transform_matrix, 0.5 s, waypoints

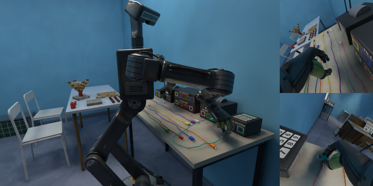R 472 -79 44, 22 -8 -97, 24 -96 14, 8, tips 10 36 124, 24 59 126, 6 61 126, -10 43 56, -22 42 51. L 211 391 96, 3 13 -99, 61 -78 -8, 27, tips 15 -26 124, 23 -68 125, 6 -68 125, -10 -40 66, -22 -39 59. Base. Camera 91 -815 444, -8 97 -24, 100 7 -5
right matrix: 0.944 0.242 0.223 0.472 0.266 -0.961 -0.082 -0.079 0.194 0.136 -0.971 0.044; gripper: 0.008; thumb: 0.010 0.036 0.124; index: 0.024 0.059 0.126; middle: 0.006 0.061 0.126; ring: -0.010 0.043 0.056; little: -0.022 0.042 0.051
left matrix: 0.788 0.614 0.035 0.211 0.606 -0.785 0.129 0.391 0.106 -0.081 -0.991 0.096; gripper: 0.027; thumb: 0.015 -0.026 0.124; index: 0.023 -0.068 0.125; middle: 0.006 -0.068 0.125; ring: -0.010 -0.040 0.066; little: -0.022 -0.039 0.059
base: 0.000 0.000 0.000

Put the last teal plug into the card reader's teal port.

right matrix: 0.986 0.069 0.153 0.407 0.072 -0.997 -0.014 -0.068 0.152 0.025 -0.988 0.041; gripper: 0.000; thumb: 0.017 0.056 0.117; index: 0.022 0.047 0.121; middle: 0.005 0.047 0.120; ring: -0.010 0.042 0.056; little: -0.021 0.042 0.051
left matrix: 0.788 0.614 0.034 0.211 0.606 -0.785 0.129 0.391 0.106 -0.081 -0.991 0.096; index: 0.024 -0.068 0.125; middle: 0.006 -0.069 0.125; little: -0.022 -0.040 0.059
